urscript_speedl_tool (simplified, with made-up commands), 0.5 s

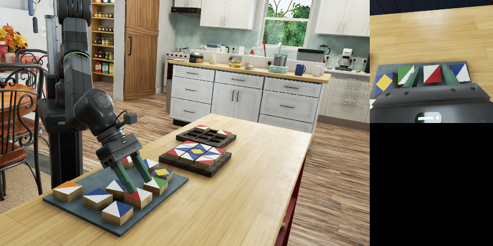R -85 357 650, 58 77 -28, -44 0 -90, 58. Base. Camera 422, 2 28 96, 100 -8 0

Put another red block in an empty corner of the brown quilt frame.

speedl(in_tool([-0.031, 0.000, 0.036, 0.00, 0.00, 0.00]), a=5)
rq_move(121)
set_base([0.000, 0.000, 0.000])
